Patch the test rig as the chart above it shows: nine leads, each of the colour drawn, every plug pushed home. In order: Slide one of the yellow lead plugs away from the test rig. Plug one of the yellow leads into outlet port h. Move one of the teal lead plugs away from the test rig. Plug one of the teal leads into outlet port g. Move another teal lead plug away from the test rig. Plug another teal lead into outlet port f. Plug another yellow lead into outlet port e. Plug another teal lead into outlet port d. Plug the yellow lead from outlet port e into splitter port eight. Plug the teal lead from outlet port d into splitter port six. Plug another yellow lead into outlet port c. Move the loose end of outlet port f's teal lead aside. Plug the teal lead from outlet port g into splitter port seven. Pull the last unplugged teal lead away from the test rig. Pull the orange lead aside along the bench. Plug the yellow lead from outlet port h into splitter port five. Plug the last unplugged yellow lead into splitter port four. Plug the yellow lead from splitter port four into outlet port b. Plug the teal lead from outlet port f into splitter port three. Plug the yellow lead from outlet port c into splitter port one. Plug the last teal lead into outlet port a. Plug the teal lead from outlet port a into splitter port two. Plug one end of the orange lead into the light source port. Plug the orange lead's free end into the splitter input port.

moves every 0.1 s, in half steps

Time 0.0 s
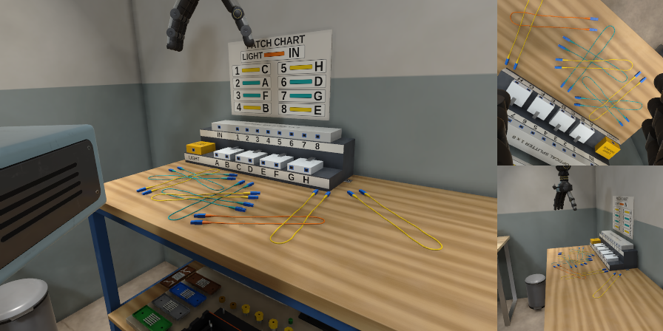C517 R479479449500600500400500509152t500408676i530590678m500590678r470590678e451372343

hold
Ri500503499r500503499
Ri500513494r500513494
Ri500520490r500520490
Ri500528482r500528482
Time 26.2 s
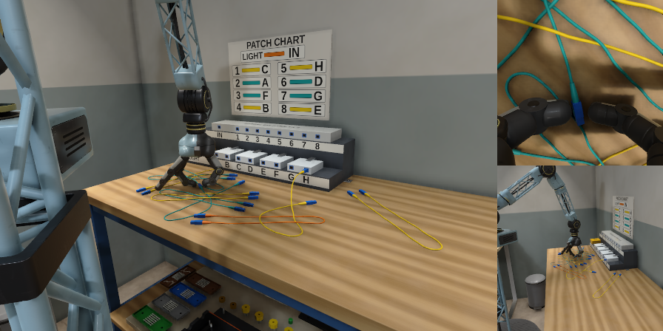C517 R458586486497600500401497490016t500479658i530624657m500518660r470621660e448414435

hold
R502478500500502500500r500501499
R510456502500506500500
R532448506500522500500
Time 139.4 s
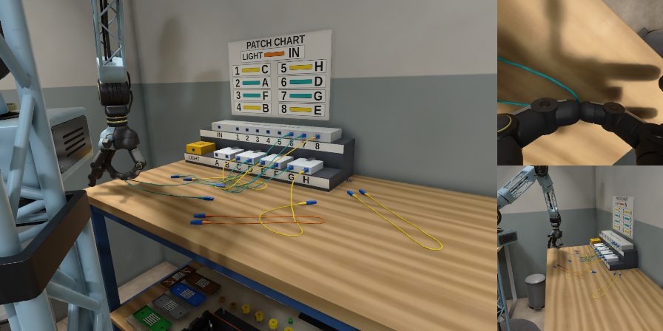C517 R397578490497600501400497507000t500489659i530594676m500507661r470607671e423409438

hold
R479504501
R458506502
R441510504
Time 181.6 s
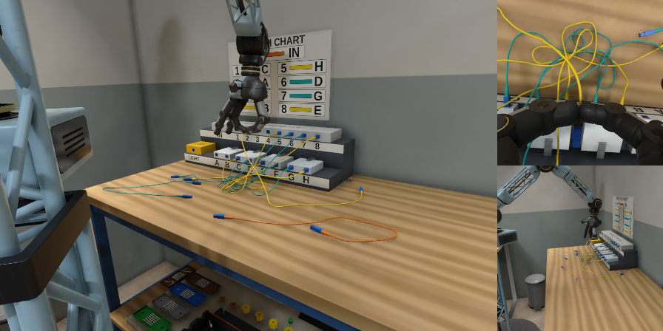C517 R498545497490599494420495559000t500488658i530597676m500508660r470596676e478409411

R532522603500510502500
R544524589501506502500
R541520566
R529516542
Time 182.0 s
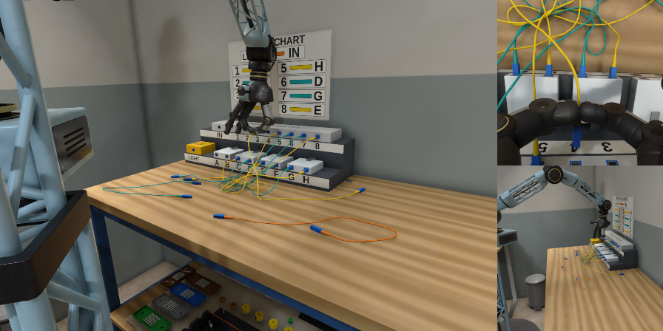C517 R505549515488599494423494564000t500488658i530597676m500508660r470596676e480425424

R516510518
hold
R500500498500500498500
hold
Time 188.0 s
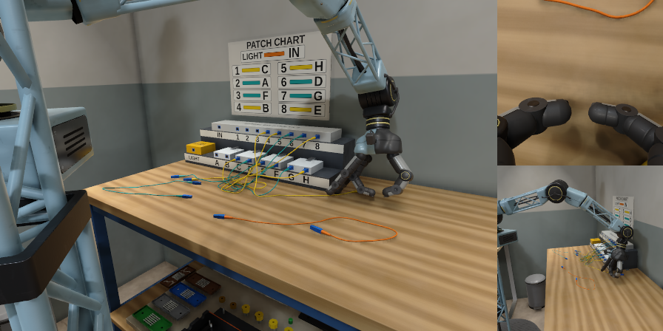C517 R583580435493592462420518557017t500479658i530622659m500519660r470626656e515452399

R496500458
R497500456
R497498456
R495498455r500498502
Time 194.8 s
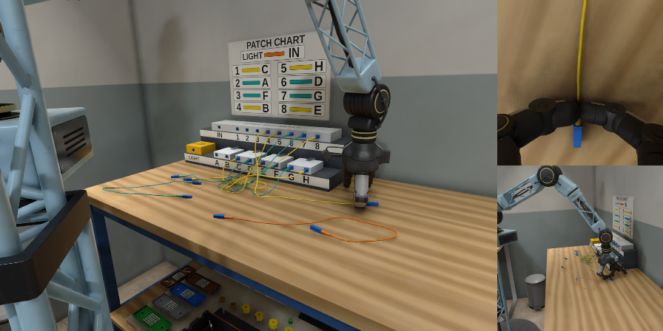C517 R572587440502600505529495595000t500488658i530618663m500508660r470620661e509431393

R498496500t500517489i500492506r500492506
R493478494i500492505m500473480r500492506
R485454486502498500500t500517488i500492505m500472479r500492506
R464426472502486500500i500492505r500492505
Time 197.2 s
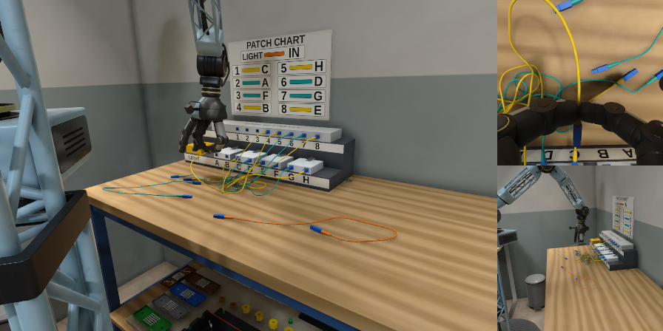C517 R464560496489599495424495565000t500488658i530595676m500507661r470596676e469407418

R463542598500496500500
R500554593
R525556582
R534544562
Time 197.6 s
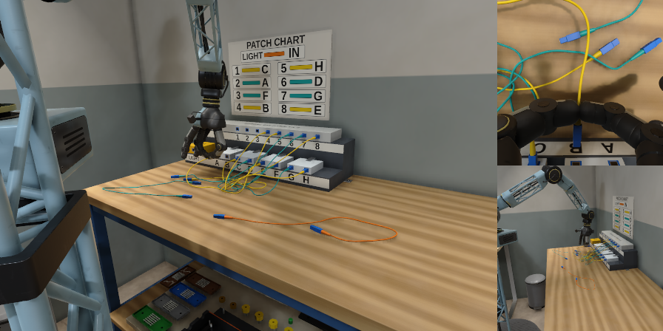C517 R465570514489599494423495564000t500488658i530595676m500507661r470596676e467423432

R529528540
R518510519
hold
hold
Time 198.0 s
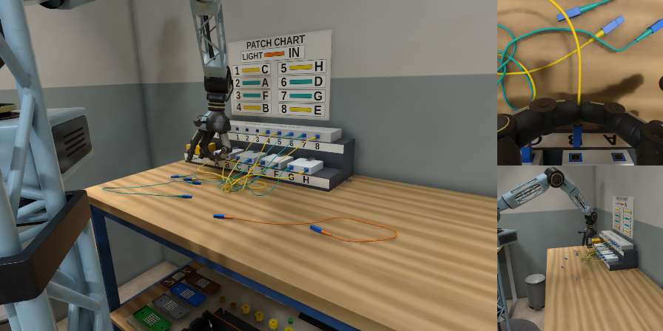C517 R467573518489599494423495564000t500488658i530595676m500507661r470596676e469429435

hold
R500500500
hold
hold
R500500500
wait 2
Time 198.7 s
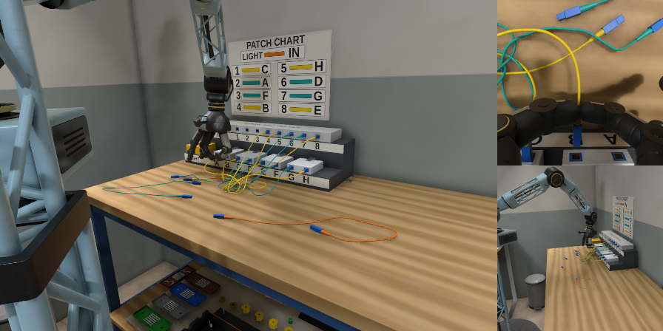C517 R468573518489599495423495564000t500488658i530595676m500507661r470596676e469429435

R505502505502500499500
R508502510
R509502513
R510500511
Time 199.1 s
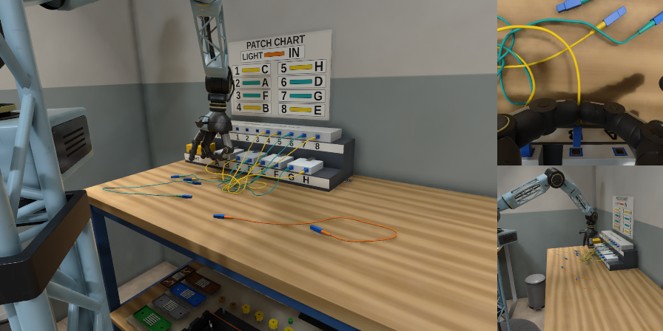C517 R469573520489599496423495564000t500488658i530595676m500507661r470596676e469430435

R510500511
R510498511
R509500513
R508500510
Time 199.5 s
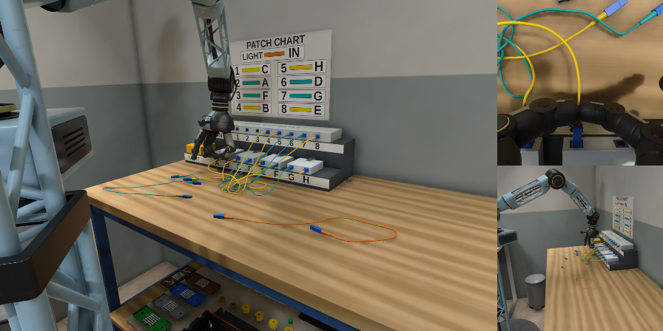C517 R471573522489599495423495564000t500488658i530595676m500507661r470596676e469432436

R509500513e508512500
R513500515
R517500516502498499500
R516498518502494499500
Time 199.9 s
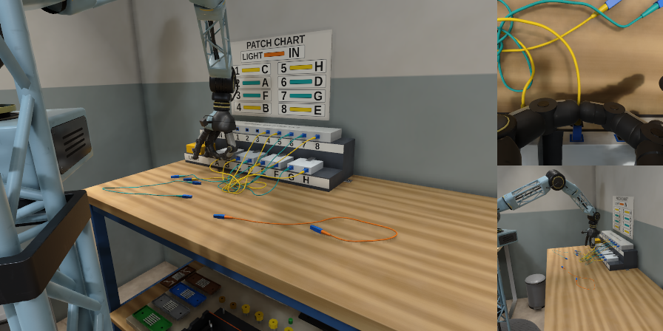C517 R472573523490599496423495563000t500488658i530595676m500507661r470596676e470434436

R511500513
R511500513500498500500
hold
hold
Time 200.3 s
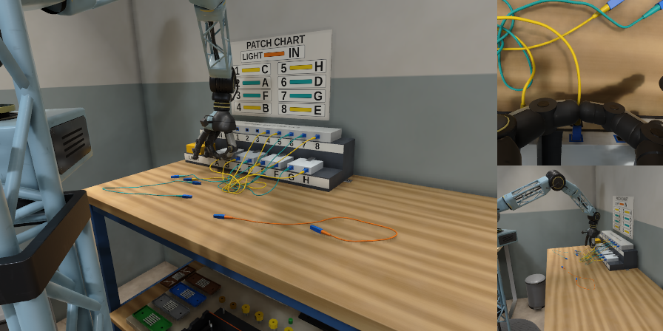C517 R472573523490599495422495562000t500488659i530595676m500507661r470596676e470434436

R508498508r500499500
R503500503t500515491i500508496m500478484r500507496
R502500500t500505496i500520489m500493493r500517491
R500496500t500502499i500522487m500500498r500522487
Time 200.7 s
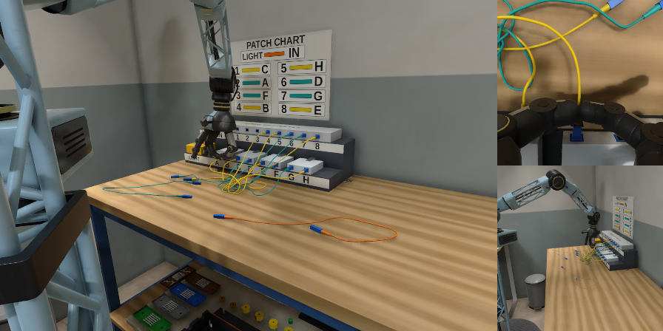C517 R472573523490599496422495562000t500488658i530607670m500508661r470607671e470433436

R499480498t500497499i500520487m500505499r500518488
R497458497500498500500t500493499i500514489m500509499r500511491
R487438493500488500500t500489500m500513499r500509492
R478438490500474498500t500493500m500508500
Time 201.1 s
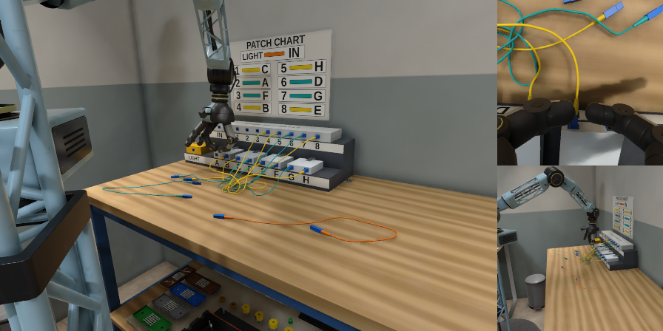C517 R471566523490599496420495559009t500483658i530623658m500515660r470621660e469428434

R465462491500452498500m500503500
R453492490500432498500
R444516492503418497500
R442522492505412497500
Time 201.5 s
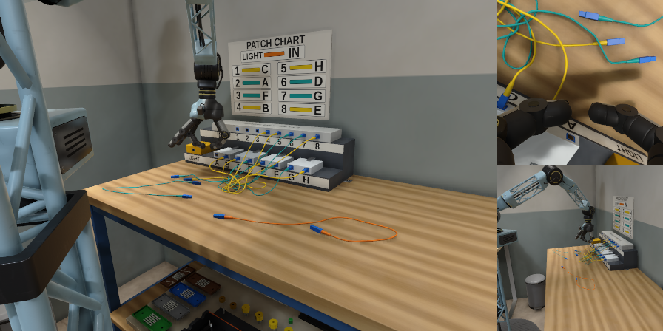C517 R461563521495600494401496511016t500479658i530625657m500519660r470624657e467425433

R440522491505410497500
R440522491504412499500
R440522493504412499500e505512505
R442520492506410500500
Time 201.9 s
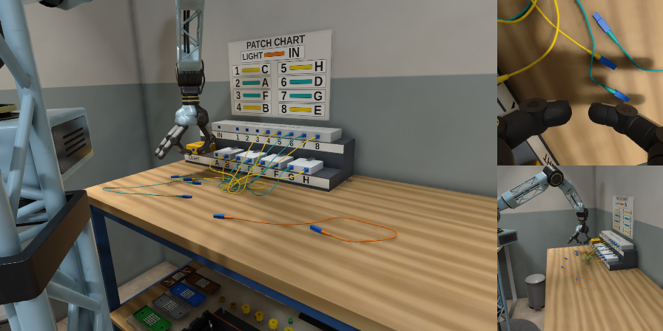C517 R449567519500600495414498449016t500479658i530625657m500519660r470624657e467426434

R443520490506410501500
R443522490506412501500
R448520493505420503500
R454516493503430503500
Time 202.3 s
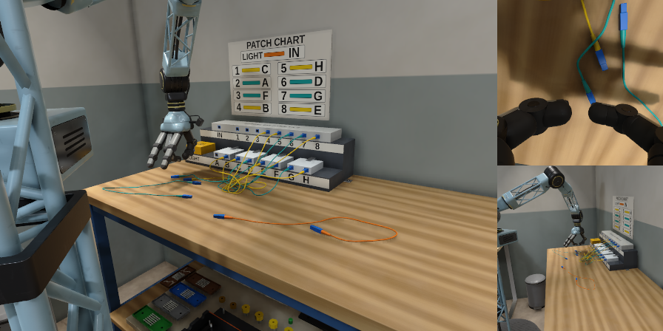C517 R438572518501600499458499409016t500479658i530625657m500519660r470624657e469429435

R468512494501448502500
R476508496501464502500
R490504500502482500500
hold
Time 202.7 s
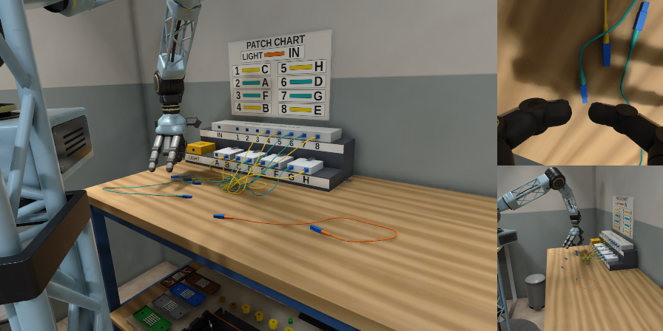C517 R434573517500600500480500402016t500479658i530625657m500519660r470624657e470431435

hold
R498500500
hold
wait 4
R496502516500498500500
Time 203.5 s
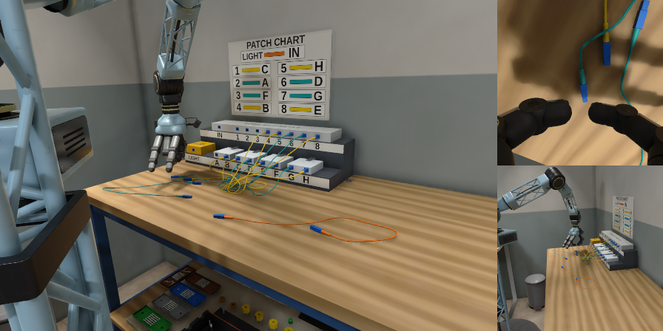C517 R434573517500600500480500402016t500479658i530625657m500519660r470624657e470431435

R491506535502494500500
R484514564502490500500
R479518583504488499500e479562542
R474520597504486499500
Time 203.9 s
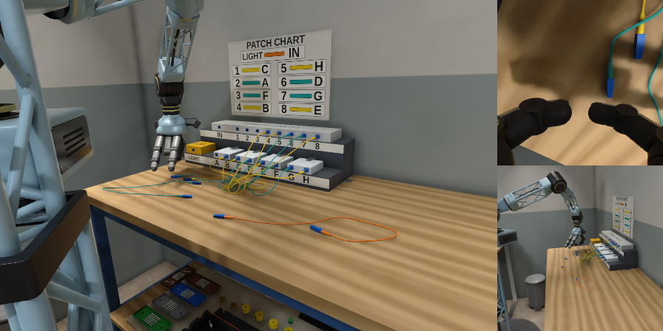C517 R431575529500600501486501401016t500479658i530625657m500519660r470624657e467439441

R476522597504484499500
R479524583504486499500
R485528562506490500500
R493530535
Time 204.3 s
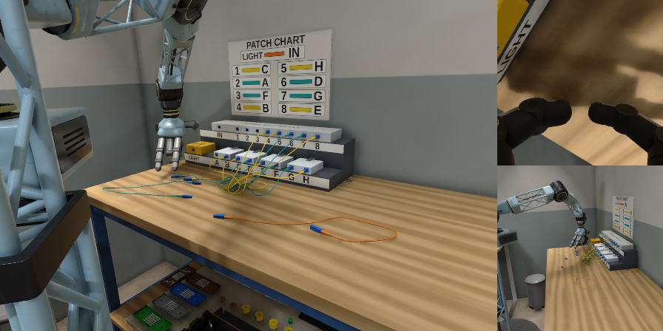C517 R427580545500600503495503400016t500479658i530625657m500519660r470624657e460453449

R499530514
R501524504502500499500
R500516500
R500506502
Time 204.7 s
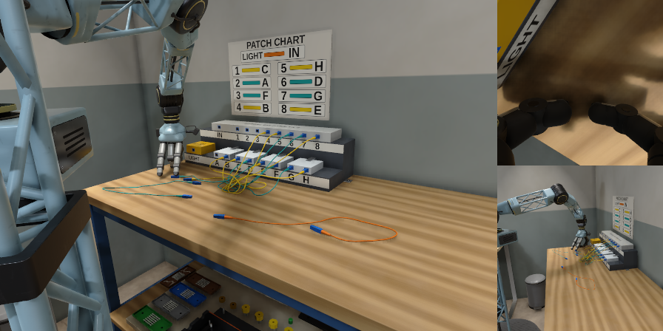C517 R427585547500600504496504400016t500479658i530626655m500519660r470624657e459457451

R499502504i500498502
R499502506
R500500508i500497503
R500502508
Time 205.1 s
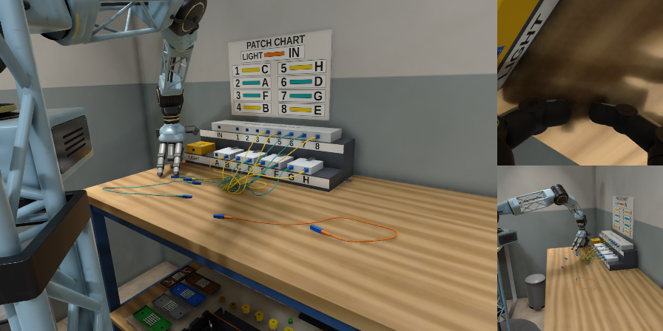C517 R426585548500600504496504400016t500479658i530628654m500519660r470624657e458458452

R500502508i500495504
R500504508
R500504508i500494505
R500506506
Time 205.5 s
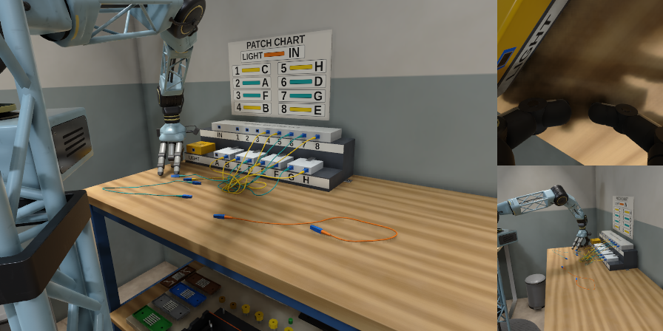C517 R426585550500600503496503400017t500479658i530627655m500519660r470624657e457460452

R500506506
R501506504i500495505
R501502504i500494505
R501492502i500495505
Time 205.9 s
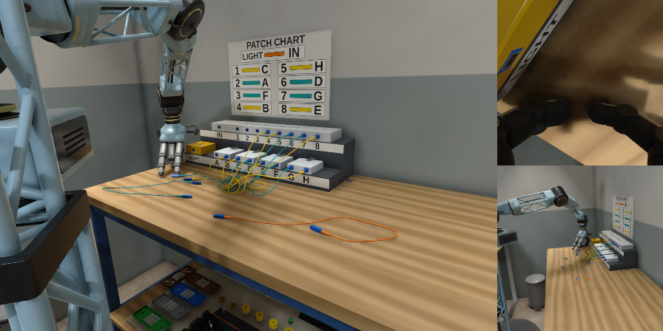C517 R426586551500600503496503400017t500479658i530625657m500519660r470624657e456461453

R501482502
R500470498
R503462486502502500500i500501499
R508460459500506500500i500503497e529450474
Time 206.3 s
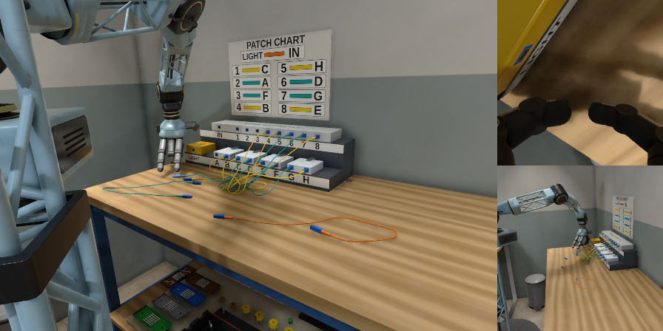C517 R427581550500600504496504400017t500479658i530621660m500519660r470624657e457456451

R515464432498510501500
R520474404496514501500i500504496
R523482392494516500500i500505496
R522488394494514500500
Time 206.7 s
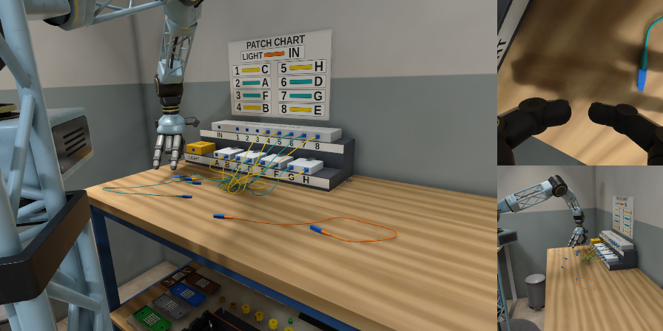C517 R430575533501600503487503401016t500479658i530622660m500519660r470624657e465441443

R521490408496512501500
R514492434496510501500i500501499
R509492457496508501500
R503496478
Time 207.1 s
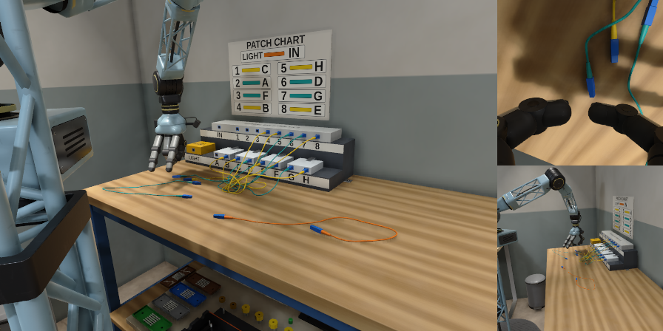C517 R433573518500600501479501402016t500479658i530625657m500519660r470624657e469431436

hold
hold
hold
hold
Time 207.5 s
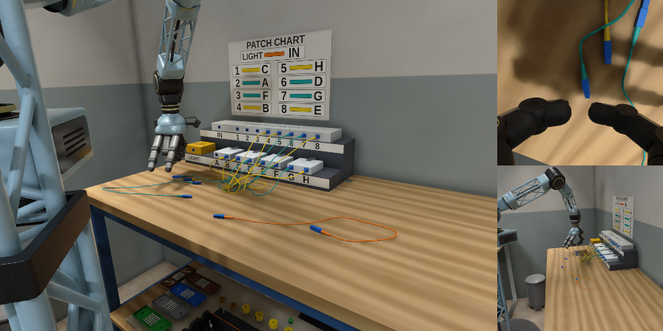C517 R434573517500600500479500402016t500479658i530625657m500519660r470624657e469431435

R500500500
hold
hold
hold
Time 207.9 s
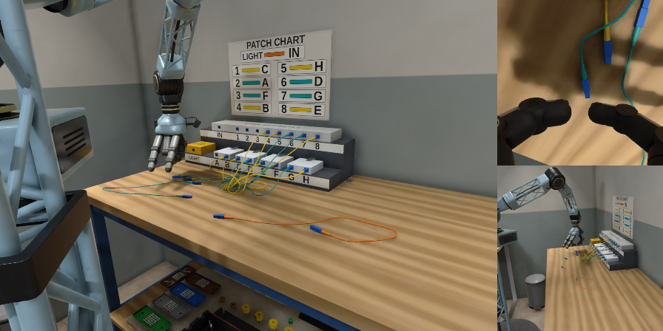C517 R434573517500600500479500402016t500479658i530625657m500519660r470624657e469431435

hold
hold
hold
hold
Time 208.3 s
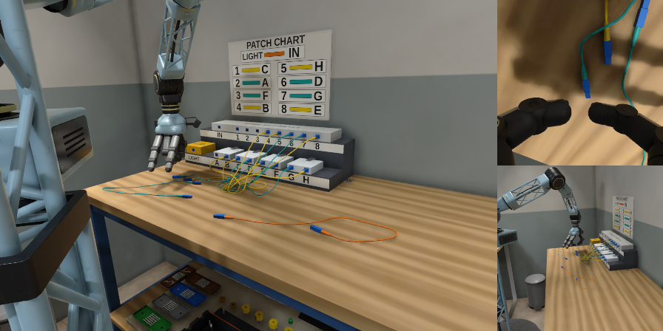C517 R434573517500600500479500402016t500479658i530625657m500519660r470624657e469431435

hold
hold
hold
hold
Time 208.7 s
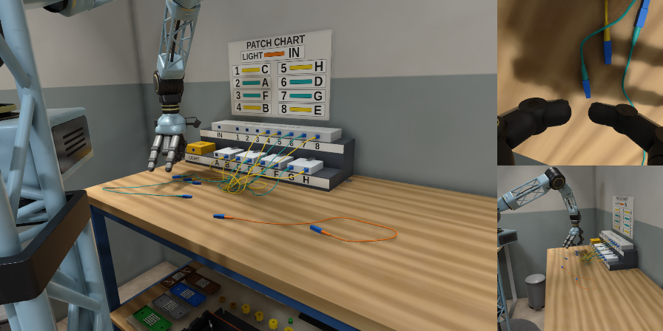C517 R434573517500600500479500402016t500479658i530625657m500519660r470624657e469431435

hold
R495504521500494500500
R488510549502488500500
R477520585504482501500e484564541
